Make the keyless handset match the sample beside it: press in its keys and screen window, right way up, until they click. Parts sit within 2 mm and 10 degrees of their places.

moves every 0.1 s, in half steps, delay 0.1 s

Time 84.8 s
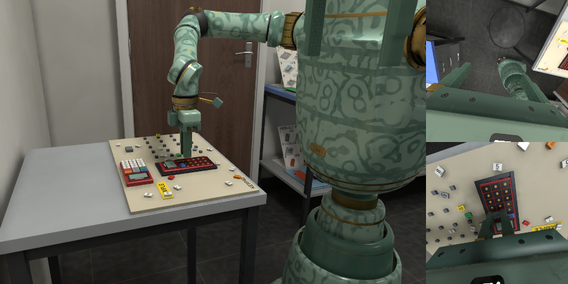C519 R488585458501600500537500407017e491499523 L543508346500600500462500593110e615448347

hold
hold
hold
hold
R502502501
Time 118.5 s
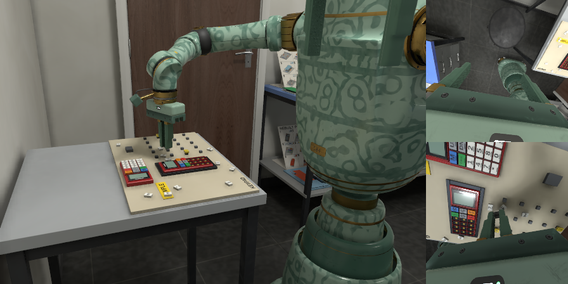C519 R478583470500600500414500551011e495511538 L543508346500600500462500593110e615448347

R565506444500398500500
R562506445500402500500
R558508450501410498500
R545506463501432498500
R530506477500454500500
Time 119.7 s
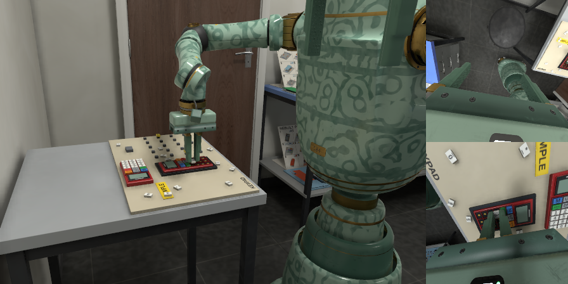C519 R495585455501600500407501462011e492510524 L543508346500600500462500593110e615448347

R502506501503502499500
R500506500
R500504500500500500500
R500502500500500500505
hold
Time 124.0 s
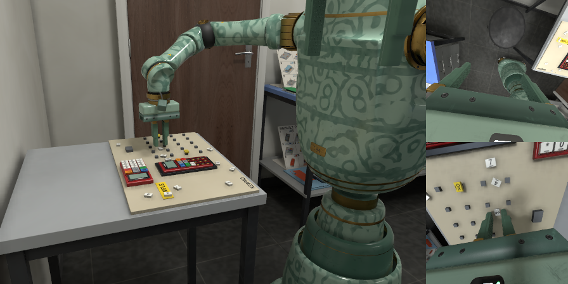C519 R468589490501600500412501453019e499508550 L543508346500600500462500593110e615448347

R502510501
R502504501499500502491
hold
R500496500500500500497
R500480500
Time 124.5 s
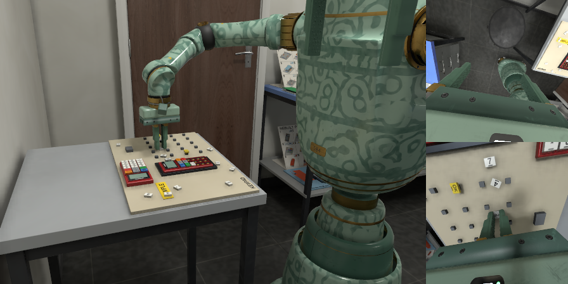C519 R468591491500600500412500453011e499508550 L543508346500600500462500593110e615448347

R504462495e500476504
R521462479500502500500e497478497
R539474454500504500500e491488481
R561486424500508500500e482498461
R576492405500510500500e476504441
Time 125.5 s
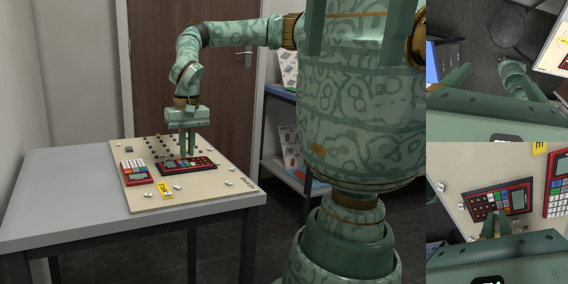C519 R492585460500600500407500462011e492508529 L543508346500600500462500593110e615448347

R508502493
hold
R500500500500500500500
hold
hold
hold
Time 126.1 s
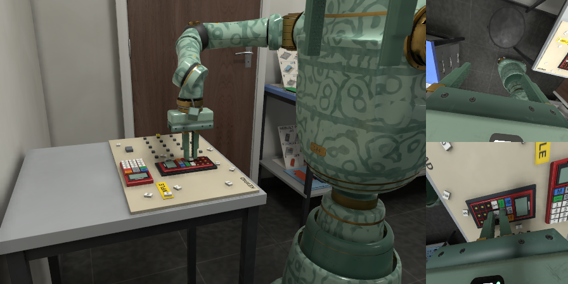C519 R493585459501600500407500463011e492508528 L543508346500600500462500593110e615448347

R501502503500498500500
R502504501
R502506501
R500506500
R500504500
R500502500500500500505
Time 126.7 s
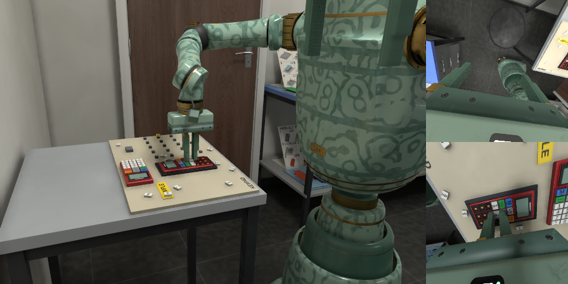C519 R493587459501600500408501462011e492509528 L543508346500600500462500593110e615448347

hold
hold
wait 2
R502492501
R502486501500500500484
R500488500
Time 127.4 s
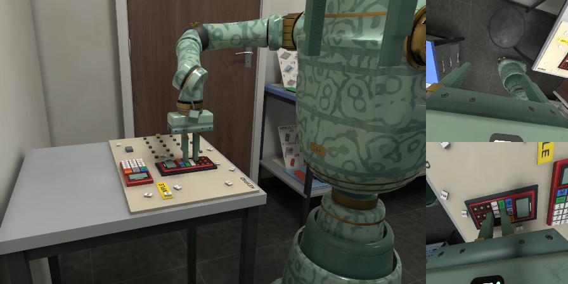C519 R493586459501600500408501462016e492508528 L543508346500600500462500593110e615448347

R500494500
hold
R502500501
R502508501
R500518500
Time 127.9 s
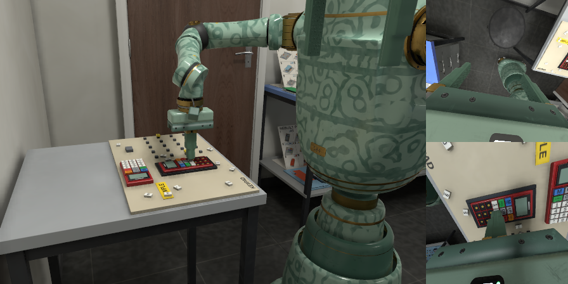C519 R493586459501600500408501462000e492508528 L543508346500600500462500593110e615448347

R500524500
R500522500
hold
R502522501
hold
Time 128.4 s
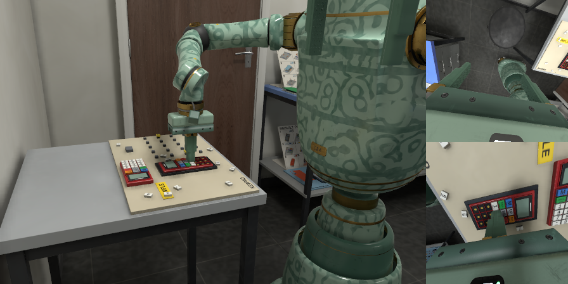C519 R493587459500600500407500462000e492509528 L543508346499600500462500593110e615448347

hold
R500502500
R500484496501500498524
R497476477
R493478453500504500500
R486486425500508500500
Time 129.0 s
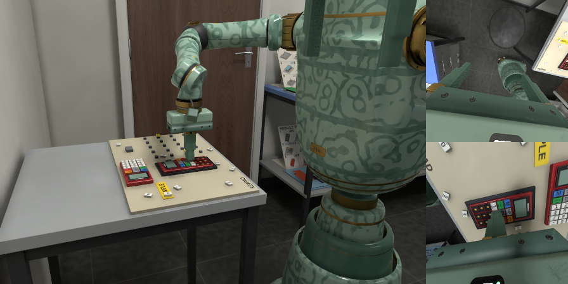C519 R492585456501600501407501462000e491508523 L543508346500600500462500593110e616448347

R479490402498512499500
R476496393497514501500
R477500391499514502500
R478506393499512502500
R481510401499510502500
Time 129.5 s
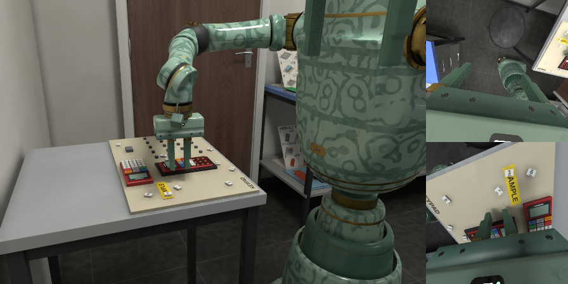C519 R486584431501600501404501473024e493510497 L543508346500600500462500593110e615448347

R484510425499508502500
R488508449499506502500
R494504475
R499502493
R499500502497500501500
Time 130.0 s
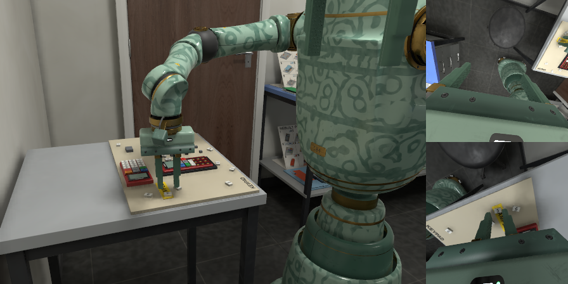C519 R483586416501600501402501478024e498512484 L543508346500600500462500593110e615448347

hold
hold
hold
R500510500
R498518499
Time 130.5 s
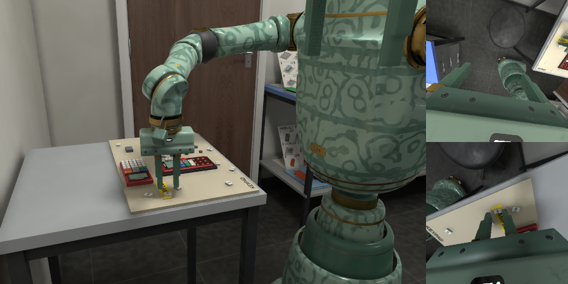C519 R483587416501600500402501478024e498513485 L543508346500600500462500593110e616448347

R500520500
R499516502
hold
R500504500500500500491
hold
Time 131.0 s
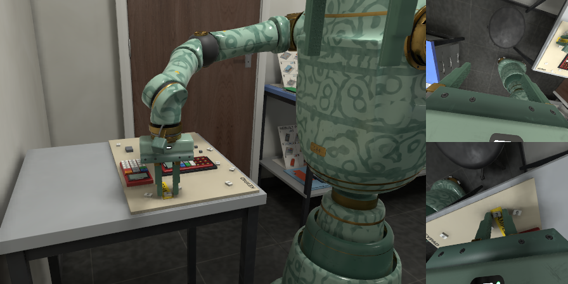C519 R483590417501600500402501478022e498515484 L543508346500600500462500593110e615448347

hold
R502500501500500500497
R502496501
R502480501
R502462505500504500500
R504464526500520500500
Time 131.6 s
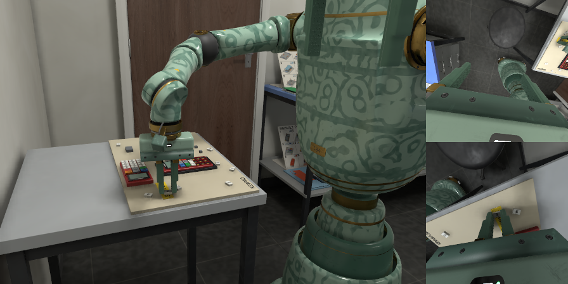C519 R483587417501600500402501479017e498513485 L543508346500600500462500593110e615448347

R507478552500544500500
R515488584500570500500
R517490607500590500500
R520496621500602500500
R521502624501606498500e493522626
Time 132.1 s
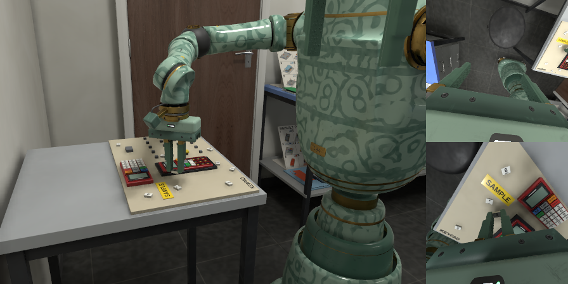C519 R487583438500600499409500541017e492512509 L543508346500600500462500593110e615448347

R520508621501602498500e504528621
R518510609503592499500
R515512584503572499500
R511512558501548498500
R505508528501524498500
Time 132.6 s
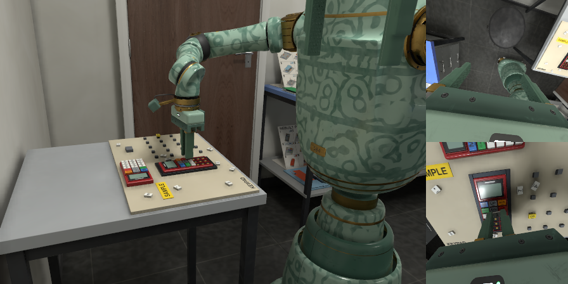C519 R491585462500600499459501591017e494517534 L543508346500600500462500593110e616448347

R501502512
R501500503502502501500
hold
hold
hold
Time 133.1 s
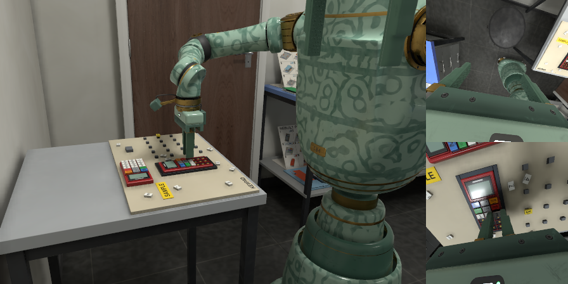C519 R491585464500600500463500593017e495517535 L543508346500600500462500593110e615448347

R501502498501498498500
R501504498
R502506501
R502506501
R502504501
R500502500500500500505
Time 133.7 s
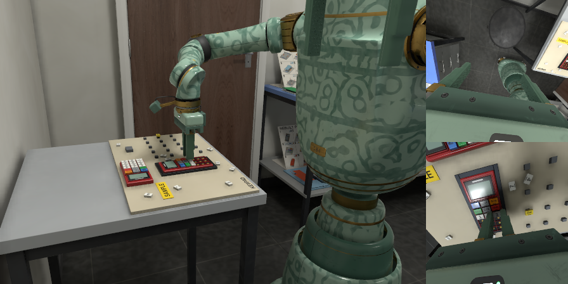C519 R491587464501600501462500592017e495518534 L543508346500600500462500593110e615448347

hold
hold
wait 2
R500492500
R500486500499500502479
R500488500
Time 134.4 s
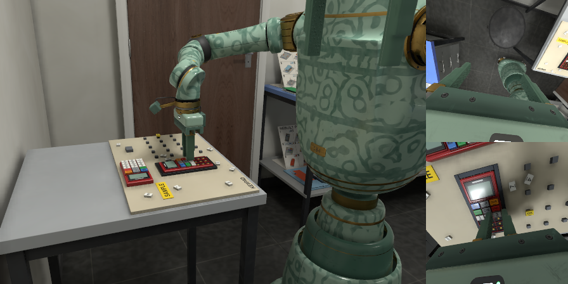C519 R491586464501600501462500592022e495518534 L543508346500600500462500593110e615448347

hold
R502498501
R502500501
R502508501
R500518500
R500522500
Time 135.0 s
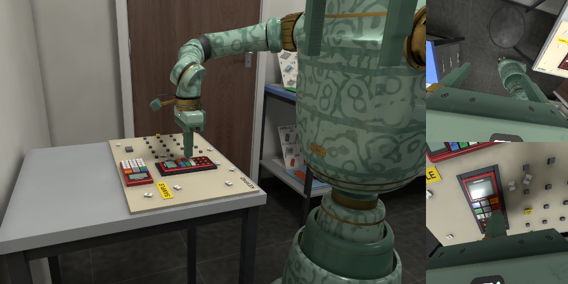C519 R491586464500600500462500593000e495518534 L543508346500600500462500593110e615448347

R500522500
hold
hold
R500522500
hold
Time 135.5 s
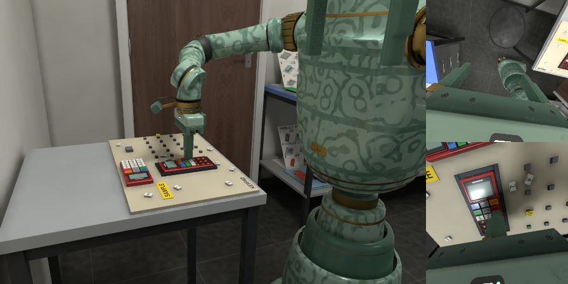C519 R491587464500600500462500592000e495518534 L543508346499600500462500593110e615448347

R500518500
R500502500
R493484506501504498519
R460476526498532499500
R425476549498562499500
R414498560500572500500
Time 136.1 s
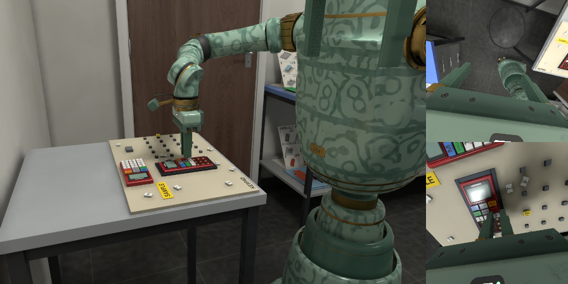C519 R486584467501600500476500597019e496517539 L543508346500600500462500593110e616448347

R422514550500562500500
R454514528500536500500
R484504510
hold
hold
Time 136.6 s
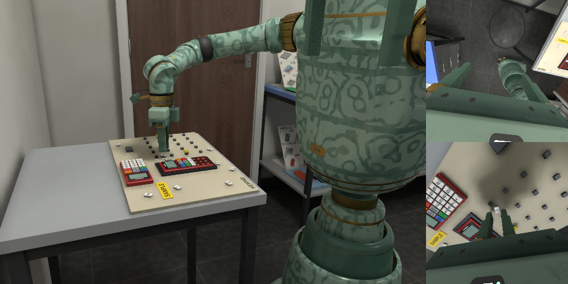C519 R473586476501600500512500599019e497518542 L543508346500600500462500593110e616448347

hold
R500510500
R500520500
R500522500
R500518500
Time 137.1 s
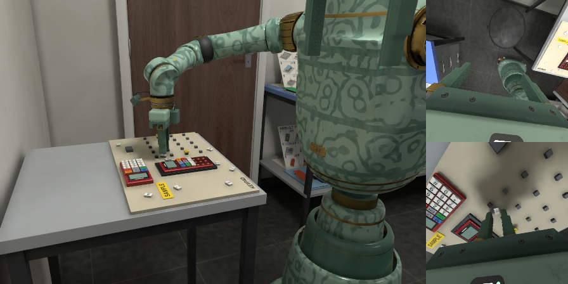C519 R473589476501600500511500599019e497520542 L543508346500600500462500593110e615448347

hold
R500504500500502500491
R500500500
hold
R502498501499500502497
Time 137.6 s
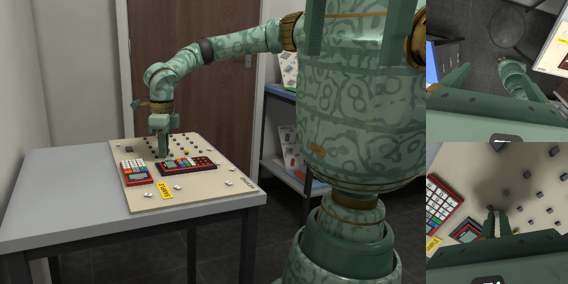C519 R473591476501600500512500599012e497521541 L543508346500600500462500593110e615448347

R500496500
R500478500
R503462499500496500500
R510466493500478500500
R518480489500458500500
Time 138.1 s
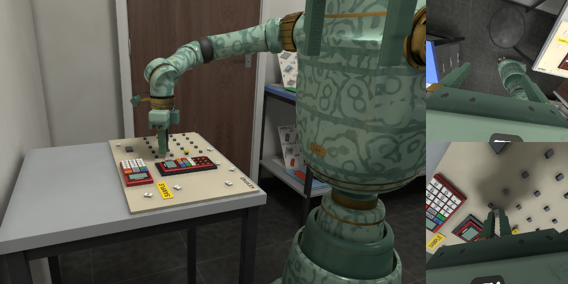C519 R473586475500600500510500600011e497518542 L543508346500600500462500593110e615448347

R530490478502434501500
R537490473502414501500
R543492469500402500500
R545494470500400500500
R545498470501400498500
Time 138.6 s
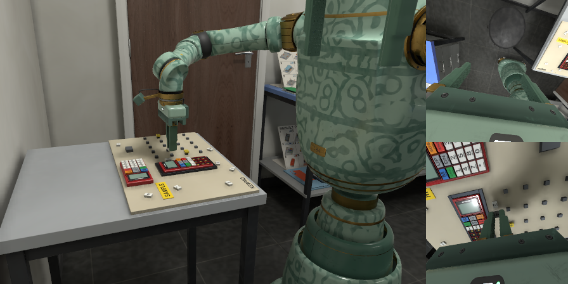C519 R481583469500600500444500583011e495514538 L543508346500600500462500593110e615448347

R544500467501398498500
R544502467500398500500
R543504469500400500500
R542506471500404500500
R538508474501412498500
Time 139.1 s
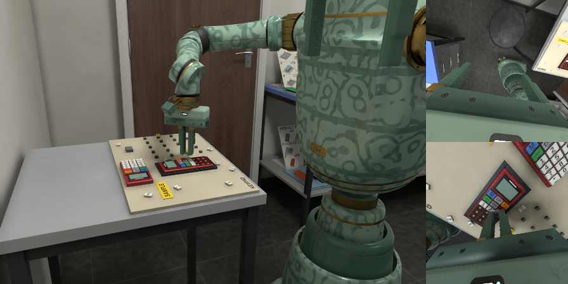C519 R492584461500600500400500507011e492510529 L543508346500600500462500593110e615448347

R530508478501432498500
R520506485498456499500
R511504494498478499500
R503500499500492500500
hold
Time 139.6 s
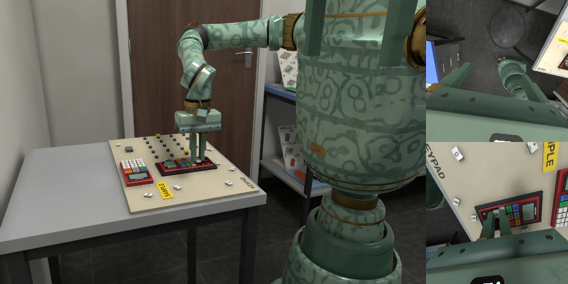C519 R498586457501600500407501462011e492509525 L543508346500600500462500593110e615448347

hold
hold
hold
R502502501500498500500
R504506502500496500500
R504506502
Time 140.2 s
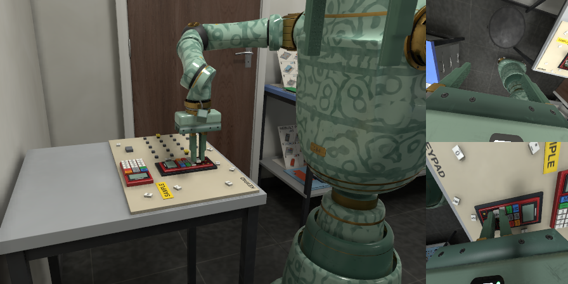C519 R498586457500600500408501461011e492510525 L543508346500600500462500593110e615448347

R502506501
hold
R500502500500500500505
hold
hold
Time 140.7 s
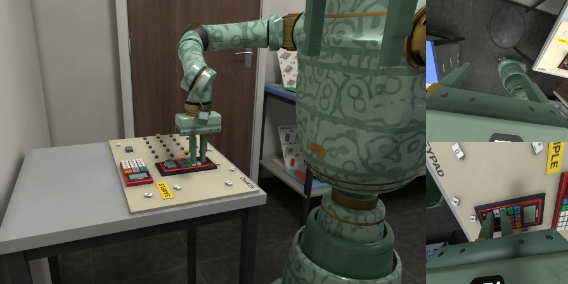C519 R498587457501600500408501461016e492510525 L543508346500600500462500593110e615448347

R502500501
hold
R503492499
R501486498500500500484
R501488498
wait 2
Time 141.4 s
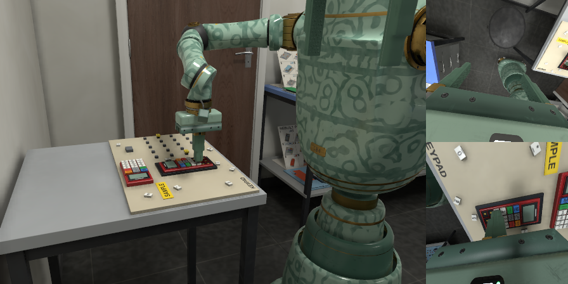C519 R498585456501600500408501461000e492509525 L543508346500600500462500593110e615448347

hold
R500508500
R500518500
R502522501
R502522501
R502524501
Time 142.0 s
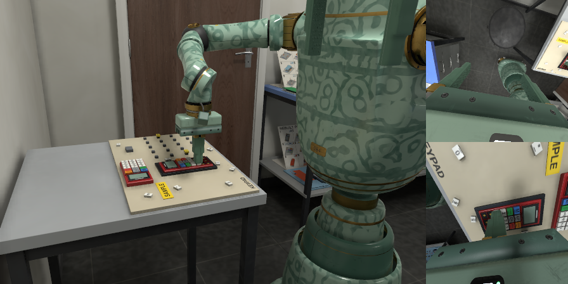C519 R498587456500600500408500461000e492510525 L543508346499600500462500593110e615448347

hold
hold
R502502501
R504484502499496497524
R509478504498482499500
R518478508500462500500
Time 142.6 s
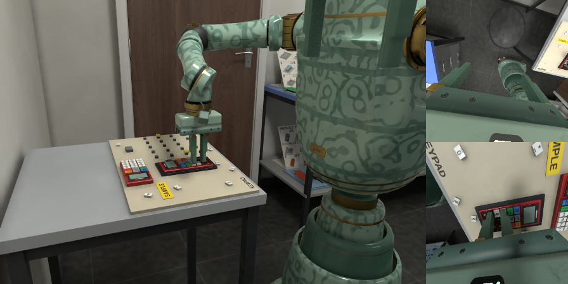C519 R499585456501600500410501456024e492509525 L543508346500600500462500593110e615448347

R526486514500436500500
R532492517500418500500
R535496520500410500500
R538502522502408501500
R537506521502410501500
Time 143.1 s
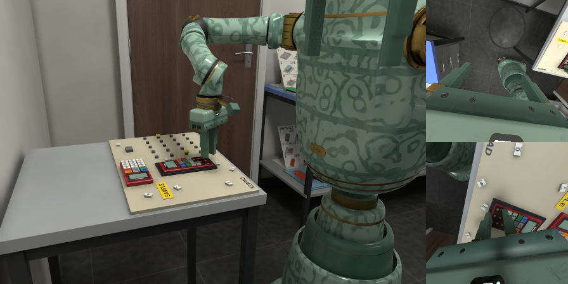C519 R507583461500600500460500408024e492503527 L543508346500600500462500593110e615448347

R534510518501418498500
R526512514501436498500
R517510510500456500500
R509506504500478500500
hold
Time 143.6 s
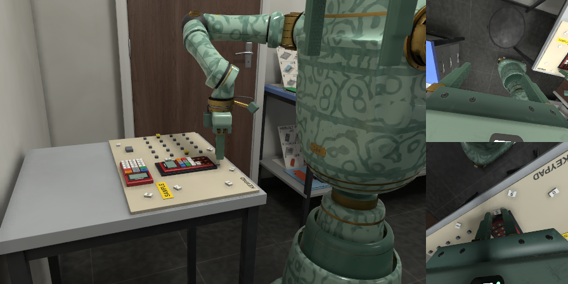C519 R513586464501600500510500400024e492501526 L543508346500600500462500593110e615448347

hold
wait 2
R502508501500500500500
R502518501500498500500
R502522501
R502518501
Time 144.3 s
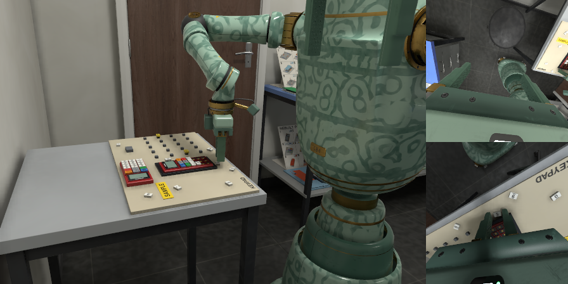C519 R513588464501600500511500401024e492503526 L543508346500600500462500593110e615448347

R502510501
R502504501500500500491
hold
hold
R500500500500500500497
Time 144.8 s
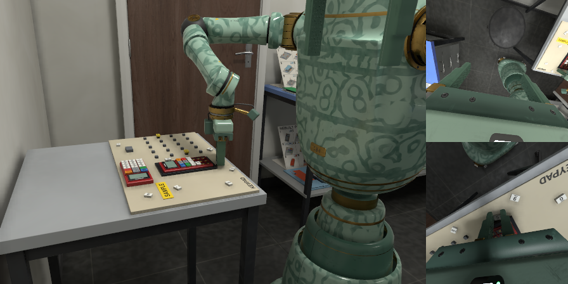C519 R514590464501600500511500401017e492504525 L543508346500600500462500593110e615448347

R500496500
R500478500
R500462500500504500500
R496466500500524500500
R490480498500550500500
R484490497500578500500
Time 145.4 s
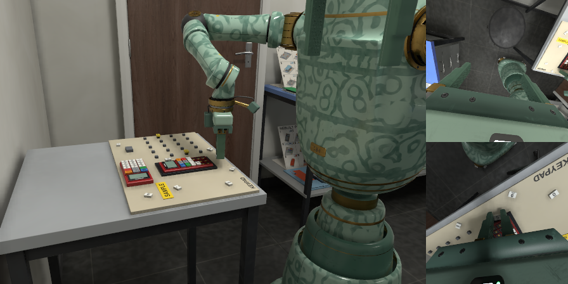C519 R513584464501600500499500400017e492501527 L543508346500600500462500593110e615448347

R477492496499600502500
R476494496499614502500
R476494496499618502500
R474496495500618500500
R474498495498620499500
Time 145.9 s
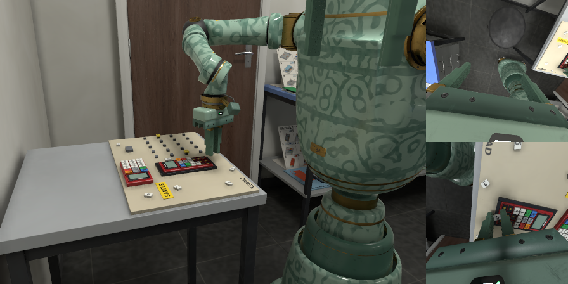C519 R507583462500600500419500441017e492507530 L543508346500600500462500593110e615448347

R474500495499620502500
R476502496499620502500
R476504494500618500500
R476506496500618500500
R476506496500612500500
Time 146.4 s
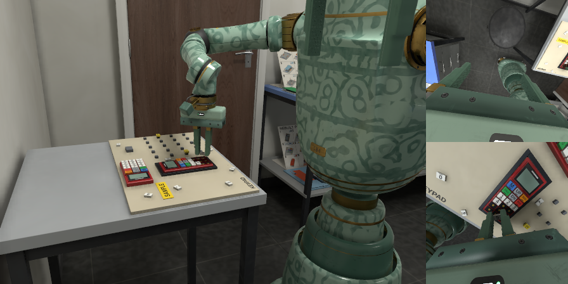C519 R500583461501600500410500543017e494515531 L543508346500600500462500593110e616448347

R477508496500602500500
R484508497500580500500
R490506498500554500500
R496502498499528502500
hold
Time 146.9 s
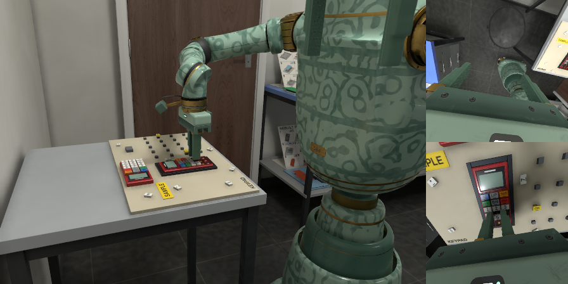C519 R495585460501600500461500592017e495521531 L543508346500600500462500593110e615448347

hold
R500500500
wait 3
R499502502
R499504502
R500506500
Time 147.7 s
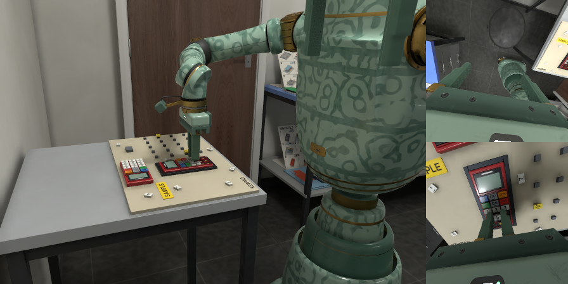C519 R495586460501600500463500593017e495521532 L543508346500600500462500593110e615448347

R500506500
hold
R502502501500500500505
R502500501
hold
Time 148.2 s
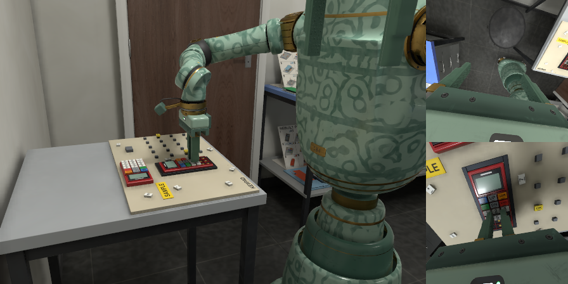C519 R495587460501600500463500593022e495522531 L543508346500600500462500593110e615448347

hold
R502498501
R505492502
R511486505500500500479
R509488504
hold
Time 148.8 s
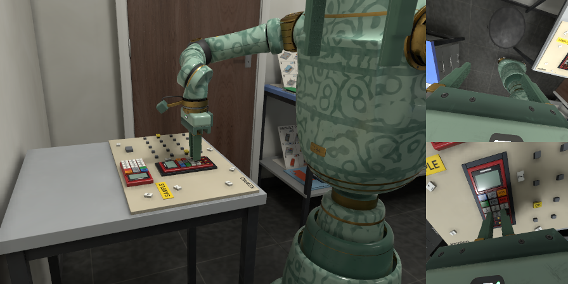C519 R496585461501600500462500593000e495521532 L543508346500600500462500593110e615448347

hold
R500500500
R500508500
R502518501
R502522501
R500522500
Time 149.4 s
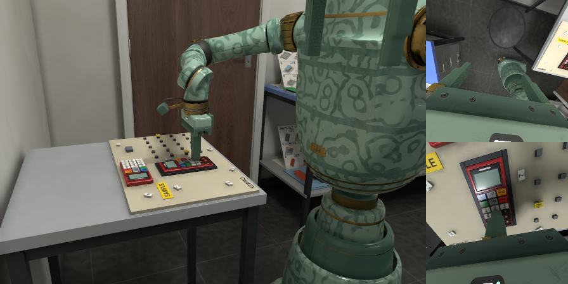C519 R496587461501600500463500593000e495522532 L543508346500600500462500593110e615448347

hold
R500522500
hold
hold
R500502500
R499484497500496500524
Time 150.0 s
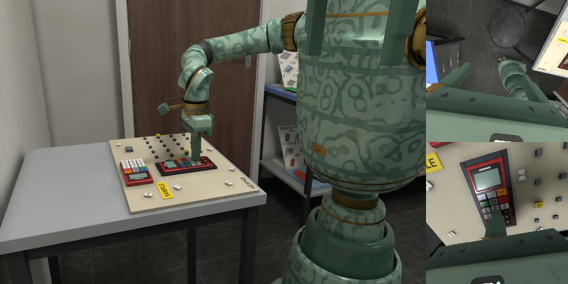C519 R496587461500600500463500593000e495522532 L543508346499600500462500593110e615448347

R488476477500484500500
R477478450500468500500
R461486421500450500500
R447492399500434500500
R440496385498426499500
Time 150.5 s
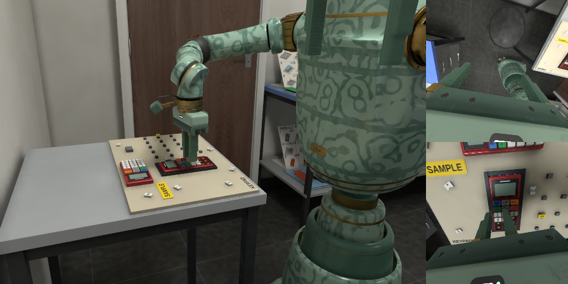C519 R490584449501600501439500579024e492517517 L543508346500600500462500593110e616448347

R439500382497424501500
R443504388497428501500
R448508397499434502500
R459510420499448502500
R472508446497464501500
